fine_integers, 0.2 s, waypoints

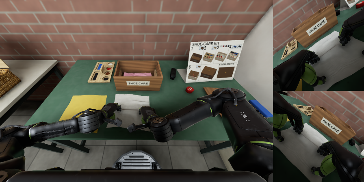R 329 -31 19, 10 15 -98, 99 12 11, 54, tips 15 12 124, 21 81 126, 4 81 126, -13 81 122, -28 83 110. L 347 116 18, 6 -14 -99, -98 16 -9, 59, tips 16 -11 124, 21 -85 125, 4 -85 125, -12 -85 122, -28 -88 109. Base. Head 0 49. Camera 99 1 526, 66 0 -75, 0 -100 0
32877,-3094,1873,-20521,-23274,-2725,5359,1515,1204,12441,2104,8057,12554,363,8071,12561,-1261,8095,12194,-2803,8341,10956,34700,11573,1754,19972,-23586,2309,5878,1584,-1107,12404,2124,-8494,12509,379,-8477,12506,-1238,-8544,12182,-2798,-8829,10947,0,0,0,10,8516

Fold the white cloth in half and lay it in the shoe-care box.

32861,-3140,1744,-20523,-23303,-2733,6032,1396,645,12436,2103,8249,12553,365,8262,12560,-1260,8287,12193,-2747,8514,10955,34636,11608,1539,19985,-23619,2326,7192,1255,89,12428,2120,-8626,12506,383,-8653,12506,-1236,-8713,12179,-2773,-8876,10964,-7,-10,-1,14,8516
